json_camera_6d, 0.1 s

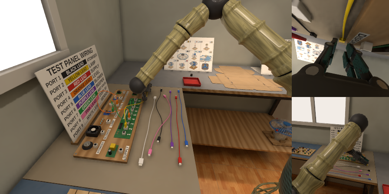R 8 -63 960, 21 -1 98, -97 -13 21, 27. Camera 462, 0 -86 -51
{"arm": {"position": [0.008, -0.063, 0.960], "rotation": [-0.127, 0.991, 0.041, -0.969, -0.132, 0.208], "gripper": 0.027}}

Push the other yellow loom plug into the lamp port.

{"arm": {"position": [0.008, -0.056, 0.964], "rotation": [-0.117, 0.993, 0.032, -0.971, -0.121, 0.204], "gripper": 0.000}}
